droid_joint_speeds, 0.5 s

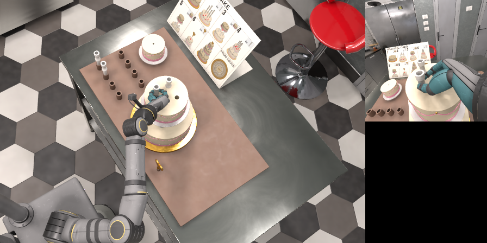R joints 47 58 105 101 85 -46 -67, 562 229 284, 26 76 -59, 94 -33 0, 5, tips 14 27 104, 14 52 105, 5 38 53. Torso joints 538. Base. Camera 201 -299 1570, 27 28 -92, 83 -55 8

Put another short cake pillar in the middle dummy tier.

[0.00, 0.00, 0.00, 0.00, 0.00, 0.00, 0.01, 0.87, -0.003, -0.021, 0.004, -0.001, 0.018, 0.004, 0.000, 0.000, 0.000, 0.000, 0.000, 0.000, 0.000]
